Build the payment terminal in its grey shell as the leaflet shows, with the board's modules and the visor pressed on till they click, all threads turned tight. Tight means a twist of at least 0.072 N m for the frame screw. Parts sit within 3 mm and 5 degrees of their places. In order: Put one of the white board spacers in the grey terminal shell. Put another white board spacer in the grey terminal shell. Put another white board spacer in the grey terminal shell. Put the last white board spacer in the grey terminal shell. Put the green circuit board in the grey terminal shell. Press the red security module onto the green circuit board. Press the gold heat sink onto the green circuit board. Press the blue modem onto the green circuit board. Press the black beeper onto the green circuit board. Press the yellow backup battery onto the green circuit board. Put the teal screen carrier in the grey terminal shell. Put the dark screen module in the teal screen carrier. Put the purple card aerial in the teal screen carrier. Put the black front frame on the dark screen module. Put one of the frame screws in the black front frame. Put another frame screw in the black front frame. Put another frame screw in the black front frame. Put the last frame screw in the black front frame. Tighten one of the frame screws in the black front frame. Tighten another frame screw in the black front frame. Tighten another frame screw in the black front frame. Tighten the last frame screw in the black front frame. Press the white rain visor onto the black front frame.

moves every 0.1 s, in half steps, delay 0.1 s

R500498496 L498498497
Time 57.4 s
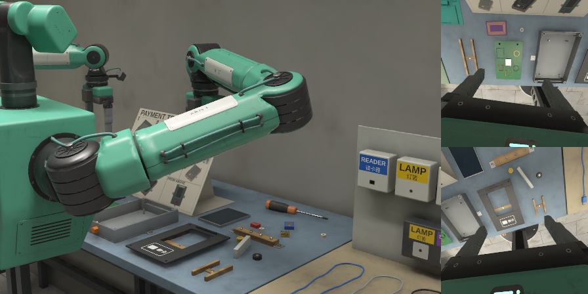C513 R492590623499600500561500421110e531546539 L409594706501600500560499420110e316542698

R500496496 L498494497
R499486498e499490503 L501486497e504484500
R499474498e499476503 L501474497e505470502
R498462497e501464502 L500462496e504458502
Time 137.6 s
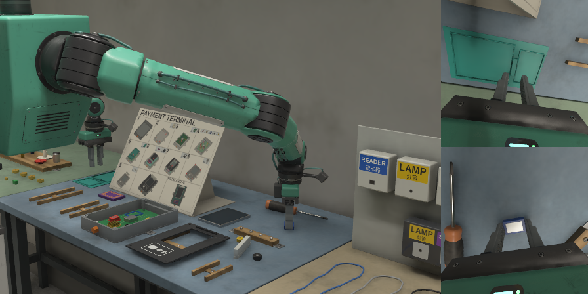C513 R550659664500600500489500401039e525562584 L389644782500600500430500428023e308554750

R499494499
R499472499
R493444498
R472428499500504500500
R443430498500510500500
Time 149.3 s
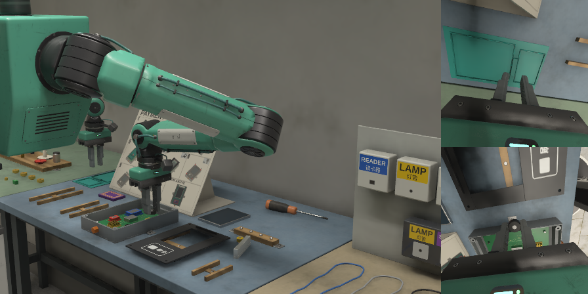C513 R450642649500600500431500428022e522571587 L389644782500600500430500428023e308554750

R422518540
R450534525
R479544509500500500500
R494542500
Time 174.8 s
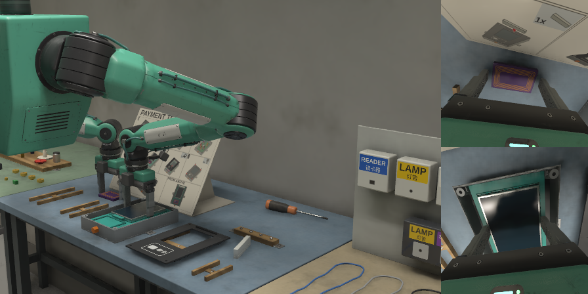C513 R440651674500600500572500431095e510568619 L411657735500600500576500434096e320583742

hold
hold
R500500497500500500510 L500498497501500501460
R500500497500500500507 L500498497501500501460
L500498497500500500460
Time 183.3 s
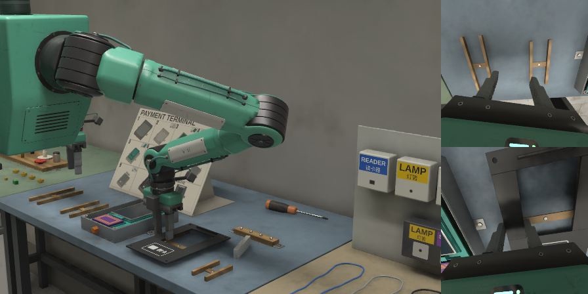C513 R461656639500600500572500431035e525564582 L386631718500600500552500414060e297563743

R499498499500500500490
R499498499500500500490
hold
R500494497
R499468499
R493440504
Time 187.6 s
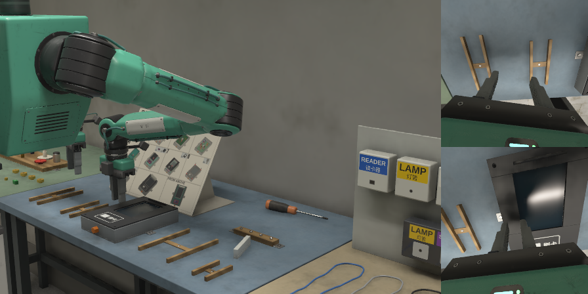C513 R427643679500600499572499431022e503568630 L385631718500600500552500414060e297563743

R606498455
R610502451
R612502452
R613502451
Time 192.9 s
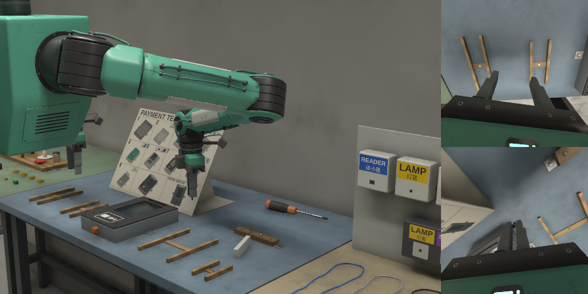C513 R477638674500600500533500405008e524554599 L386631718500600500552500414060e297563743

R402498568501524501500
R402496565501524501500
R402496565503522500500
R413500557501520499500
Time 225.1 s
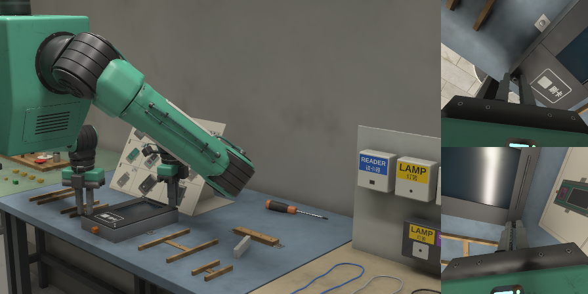C513 R465647676500600500544500590008e505596592 L405647663500600500597500476016e340604728

R499500499500430500500 L499500499500594500500e537458539
R500502500500384500500 L499500499500616500500
R500502500500376500500 L499500499500622500500
R499500499499378499500 L499500499501620501500e548444537
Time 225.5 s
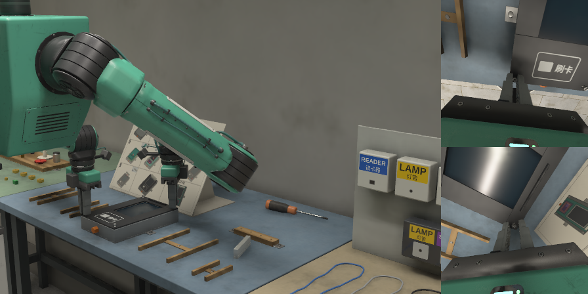C513 R465648676500600500498500600017e507593593 L405647663500600500561500421007e346597734

R497500497499376499500 L499500499501620501500
R497500497500374500500 L499500499501620501500
R500500497499376501500 L497500500500620500500e550442527
R499498499499376501500 L497500500499622501500
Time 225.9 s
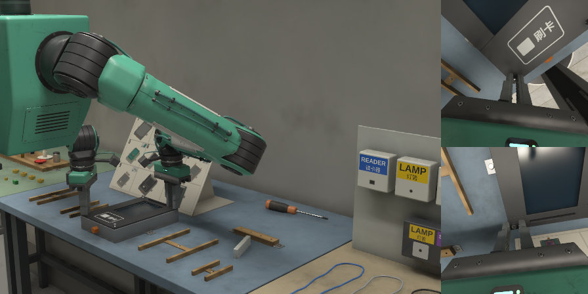C513 R465648676500600500420500561017e512584596 L405647663500600500479500402007e356586741

R499498499500378500500 L497500500501620501500
R497498500500374500500 L497500500501622501500
R497498500500374500500 L497500500501622501500e562432513
R497498500500376500500 L499500501501620501500
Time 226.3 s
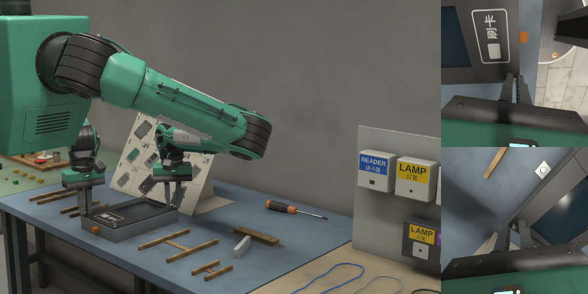C513 R465648676500600500403500476017e516576600 L405647663500600500411500454007e367574745

R499498499499376499500e512456522 L499500501501620501500
R499498499499378499500 L499500501501618501500
R497498500500378500500 L499500501500618500500
R497498500500376500500 L497500503500620500500e546448490
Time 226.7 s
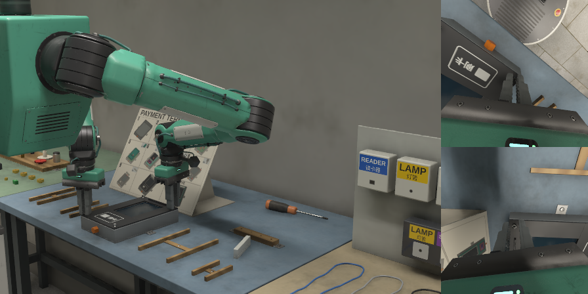C513 R465648676500600500458500409017e518567604 L405647663500600500408500538007e380559746

R499498499499376499500 L497498503501622501500e526470495
R497498500499376499500 L497498503501622501500e504494499
R496498501497376500500 L497498503500622500500e497500500
R497496500499376499500 L499498501500622500500e500498500
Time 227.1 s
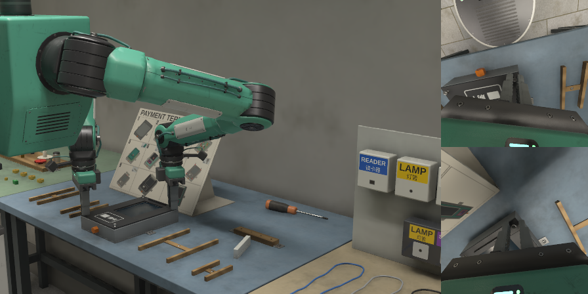C513 R465648676500600500545500411017e519560608 L405647663500600500470500595007e386553745

R497498500500374500500 L497498503500622500500e503492500
R497498500500376500500 L499498501500620500500e509488497
R500498500499374499500 L497498503501614499500
R497498500499378499500 L497498503501570499500
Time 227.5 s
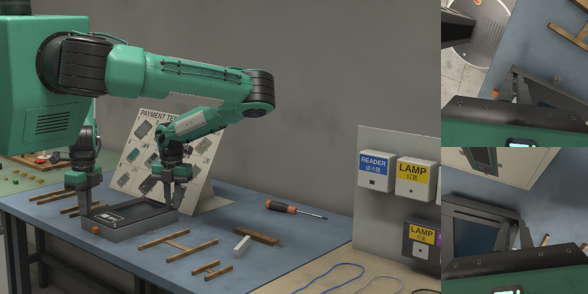C513 R465648676500600501598500481017e520553612 L405647663500600499555501583007e387552744

R497498500499394499483 L497498503501518501510
R497498500500476500500 L499498501501454501500
R497500500500568500500 L499498499501404499500e443560518
R496498498500614500500 L497500497501382499500
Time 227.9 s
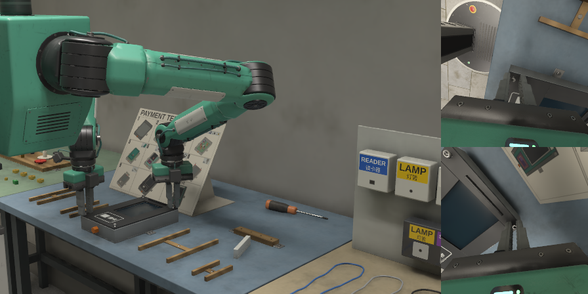C513 R466648676500600500597500523008e519548614 L405647663500600500553501585017e389549744

R496498498501626501500 L497500497501376499500
R496498498501626501500 L499500499501376499500
R496498498501628501500e499532484 L497498497501374499500
R496498498501626501500 L497498497501378499500
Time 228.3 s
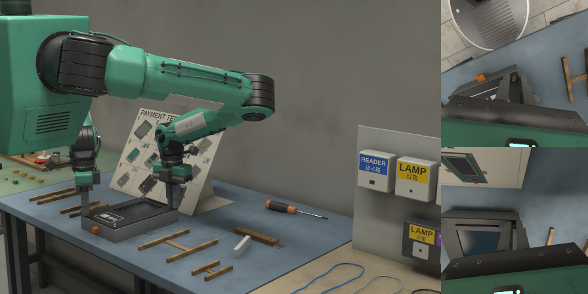C513 R466648676501600500579499439008e520555610 L405647663500600500466500594017e375565746

R496498498501626501500 L497500497501378499500
R496498498501626501500 L499500499501376499500
R496498498501626501500 L500500497501378499500
R496498498501628501500 L500500497501378499500
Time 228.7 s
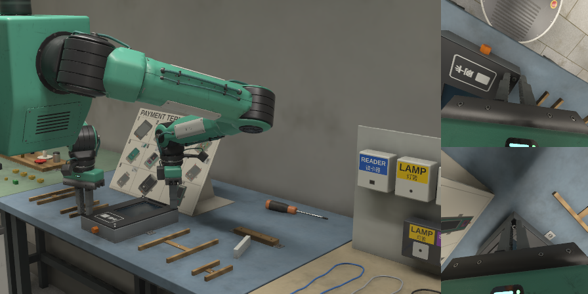C513 R466648676501600499502499400008e519561607 L405647663500600500405500532017e362579744

R496498498503626500500 L499498499500378497500
R497498500503626500500 L499498499500378497500
R497498500503626500500 L499500499500378500500
R497498500503626500500e489536483 L499500499500376500500e456550465
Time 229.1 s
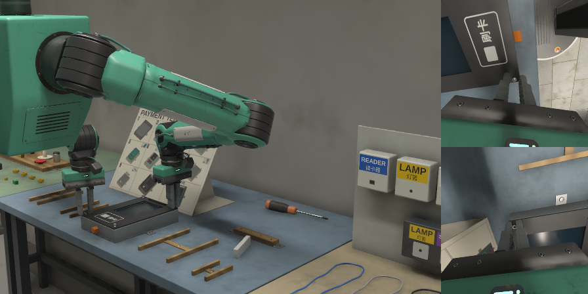C513 R466648676500600499423500437008e518570603 L405647663500600500416500446017e351591738

R497498500503626500500 L499500499501376499500
R497498500503626500500 L500498497501378499500
R497498500503626500500 L499498496500378500500
R497498500501628501500 L500498497501376499500
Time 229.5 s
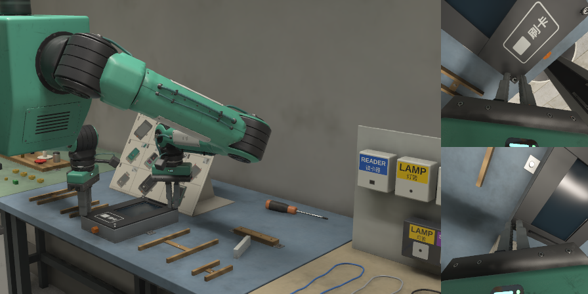C513 R465648676501600500402501521008e515577599 L405647663500600500490500401017e341602729

R499498499501626501500 L499500499501378499500e462546445
R499498499503628500500 L499500499501374499500
R499498499503626500500e478538485 L500498497501376499500
R499498499501626501500 L500498497501376499500
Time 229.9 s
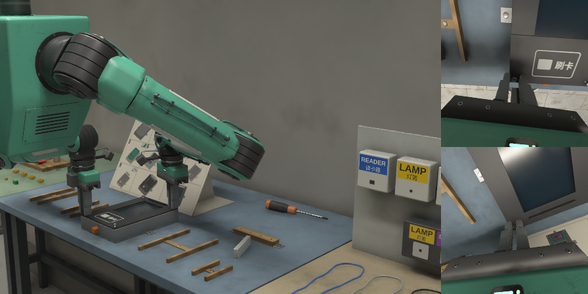C513 R465648676500600500456500590008e511587595 L405647663500600500572500430017e333613717

R499498499501624501500 L499500499501378499500e467540421
R500498497500624500500 L499502499501378499500
R500498497500616500500 L500504497501386499500
R500498497500576500500 L500504497500424500500
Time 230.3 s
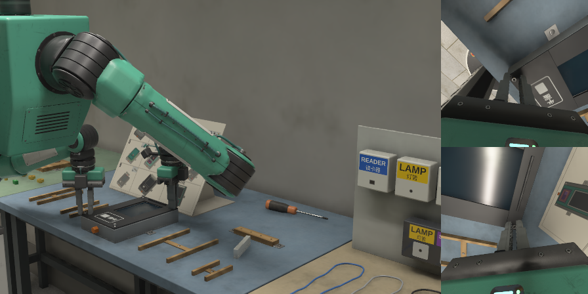C513 R465648676500600500543500590008e505596592 L405647663500600500599500512017e325622700

Le495506483
R500498497500504500500 L500502500501496499500
hold
hold
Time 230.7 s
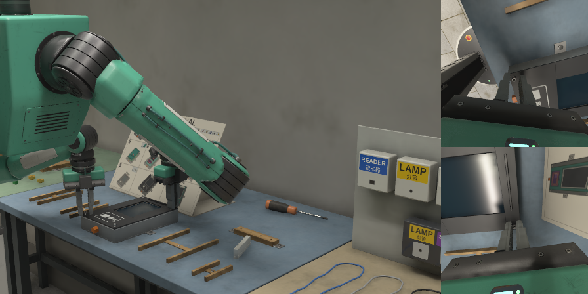C513 R465648676500600500563500578008e502599591 L405647663500600500594500534017e323625692

R500498497500448500510 L499498499500552500482
R500498497499398499500 L499496499500602500500
R500498497499376499500 L500496500500624500500e537458600
R499498499500376500500 L500496500500626500500
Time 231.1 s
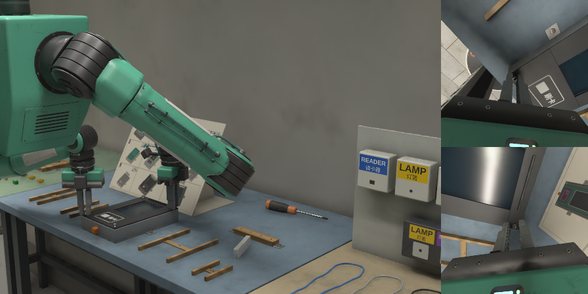C513 R465648676500600500521500598018e505596592 L405647663500600500599500490008e325622699

R499498499500376500500 L500496500500626500500
R499498499499376499500 L500496500500626500500e543450581
R499498499499378499500 L500498500500626500500
R499498499500376500500 L501498499501626499500
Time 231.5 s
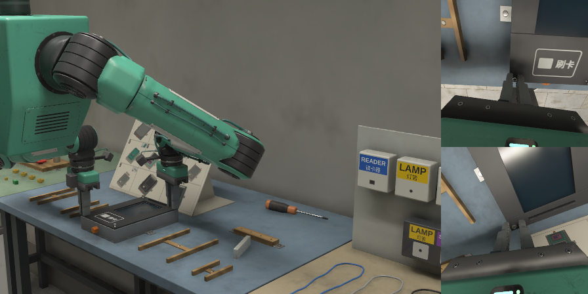C513 R465648676501600500437500577018e511586595 L405647663500600500554500416008e332613717

R500498497499374501500 L501498499500628500500
R500498497499376501500 L501498499500628500500e551442560
R499498499500376500500 L501498499500628500500
R499498499500376500500e515456522 L501498499500626500500
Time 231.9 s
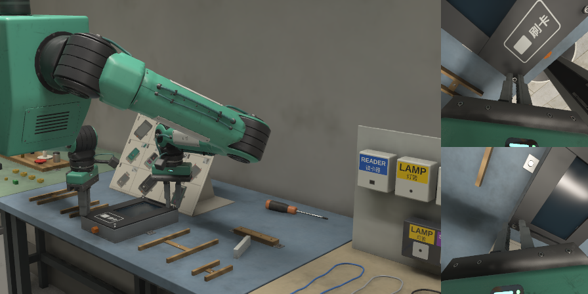C513 R465648676500600500400500498018e515578599 L405647663500600500467500406008e341602730

R499498499500376500500 L501498499500626500500
R500498497500376500500 L500498497500628500500
R499498496499376499500 L500498497500626500500
R499498499499376499500 L500498497500628500500
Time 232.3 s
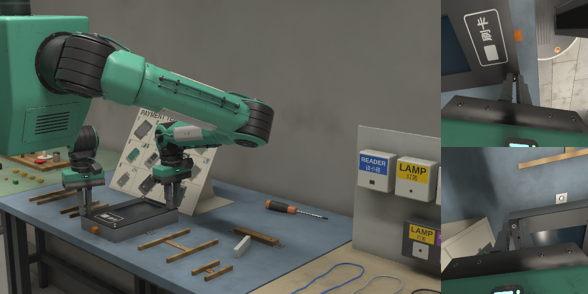C513 R465648676500600500439500421018e518569603 L405647663500600500406500467008e351591738

R499498499500376500500 L500498497501626501500
R500498497499376501500 L497498497501626501500e562432524
R500498497500378500500 L497498497500624500500
R499498499500376500500 L497498497500626503500
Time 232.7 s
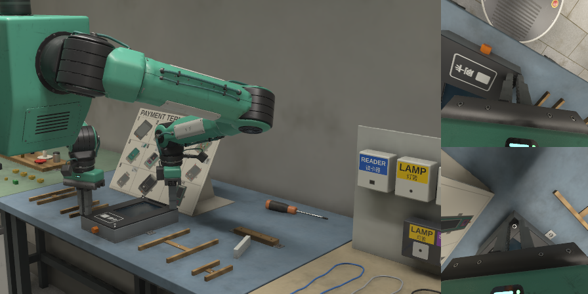C513 R465648676500600500525500403018e519562607 L405647663501600500416500554008e362579744

R497498500499376499500e502462523 L496498498501624501500
R497496500499376499500 L496498498500624500500
R499496499499378499500 L494498500501624501500
R497498497499376499500 L496498501501624501500
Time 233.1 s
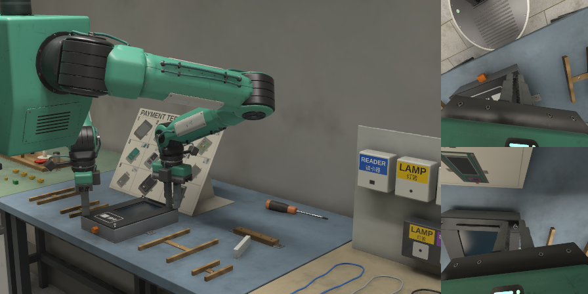C513 R465648676500600500591500459018e520554611 L405647663501600500491500600008e375565746

R497498497499378499500 L496498501501622501500
R497498500500394500482 L494498503501606501510
R499498501500476500500 L496498504501524501509
R496500498500566500500e500514494 L497498500500434500500
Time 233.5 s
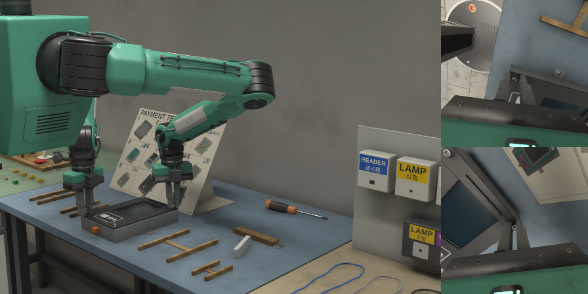C513 R466648676500600500594500535008e519548614 L405647663500600500563500577018e389550744

R496500498500614500500 L497500500500384500500
R496500498501624501500 L497500500501376499500
R496498498501628501500 L499500499501374499500
R496498498501628501500 L499498496501376499500
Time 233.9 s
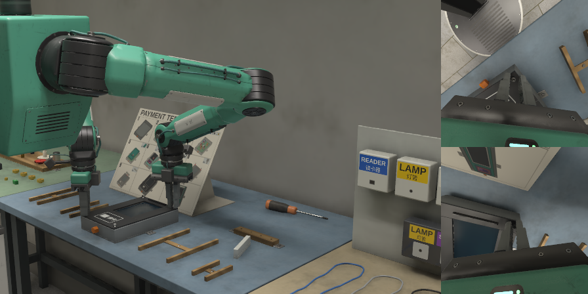C513 R466648676501600500591499458008e520552612 L405647663500600500488500599017e379561746

R496498498501624501500 L499498499501378499500
R496498498503624503500 L499500499501378499500
R496498498503626503500 L499500499501376499500
R496498498501626501500e495536483 L497500497500376500500
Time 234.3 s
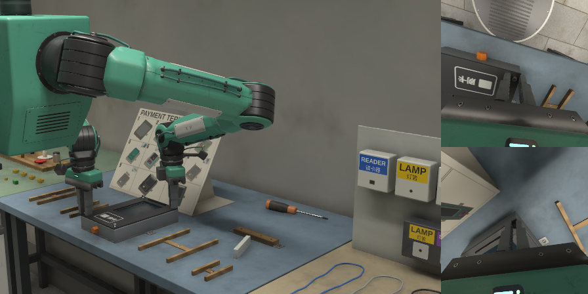C513 R466648676500600500524500403008e519560608 L405647663500600500415500553017e366575745

R496498498501626501500 L499500499500378500500
R494498500503624500500 L499500499501378499500
R497498500503624500500 L499498499501376499500
R497498500501626501500 L497498497501376499500
